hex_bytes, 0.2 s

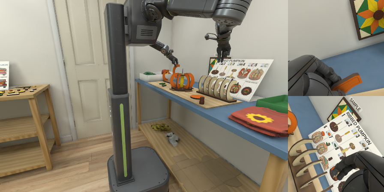R 461 26 844, 0 100 0, 62 0 78, 44, tips 13 11 104, 20 68 105, 5 68 106, -9 34 55, -18 33 50. L 325 91 1388, 22 94 -25, -78 1 -62, 0, tips 13 -33 104, 20 -45 105, 6 -45 105, -8 -35 48, -18 -35 43. Base. Camera 1088, 0 28 96, 100 1 0

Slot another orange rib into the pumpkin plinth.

8008008008008008007308008008008008008008008008008008008008008008009518448756F3820AE9FF1800800800800800800800800800800800800800800800800800800
